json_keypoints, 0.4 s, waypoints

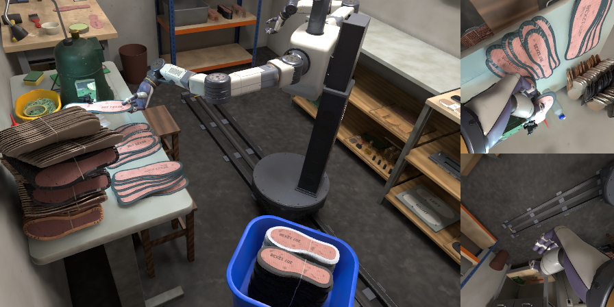R 467 -563 884, 93 -21 -31, -31 7 -95, 20, tips 15 29 124, 21 65 125, 4 64 125, -12 65 121, -27 68 109. L 595 643 907, 30 95 10, 6 -13 99, 0, tips 15 -36 125, 20 -51 125, 4 -52 123, -12 -48 122, -28 -50 109. Base. Camera -277 1535 1706, 31 -69 -65, -89 -45 6
{"right": {"points": [355.9, -537.1, 921.7, 473.1, -564.0, 903.1, 460.8, -561.1, 864.9], "thumb": [15.0, 29.1, 124.0], "index": [20.6, 64.6, 125.3], "middle": [4.4, 64.3, 124.7], "ring": [-12.4, 65.4, 121.3], "little": [-27.4, 67.5, 109.2]}, "left": {"points": [558.6, 529.0, 895.3, 595.2, 641.6, 917.5, 593.9, 644.2, 897.5], "thumb": [14.9, -36.1, 124.6], "index": [20.1, -50.9, 125.3], "middle": [4.0, -51.6, 123.5], "ring": [-12.3, -48.3, 121.8], "little": [-28.0, -49.9, 109.3]}, "base": [0.0, 0.0, 0.000]}

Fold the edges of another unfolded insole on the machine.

{"right": {"points": [355.7, -537.2, 922.0, 472.9, -564.1, 903.3, 460.5, -561.2, 864.9], "thumb": [15.0, 29.2, 124.0], "middle": [4.4, 64.4, 124.6], "ring": [-12.6, 65.6, 121.4], "little": [-28.2, 66.9, 110.0]}, "left": {"points": [543.7, 517.7, 894.9, 581.1, 630.1, 916.7, 579.8, 632.6, 896.9], "thumb": [16.1, -49.8, 119.9], "index": [19.7, -41.9, 121.7], "middle": [4.0, -51.4, 123.4], "ring": [-11.9, -46.5, 120.9], "little": [-27.9, -49.9, 109.3]}, "base": [0.1, 0.0, 0.000]}
